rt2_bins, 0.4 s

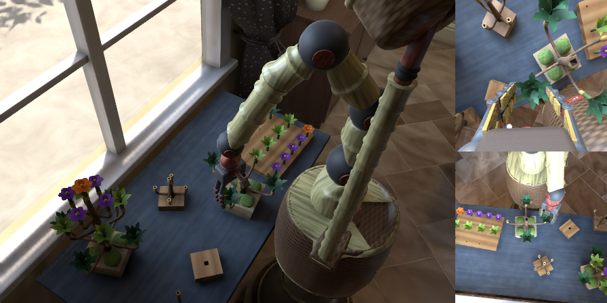R 346 141 231, 0 -5 -100, -33 -94 4, 70. Base. Camera -84 839 1390, 36 -56 -75, -82 -56 3

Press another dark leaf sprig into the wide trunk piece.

0 130 123 138 137 130 128 83 128 128 128
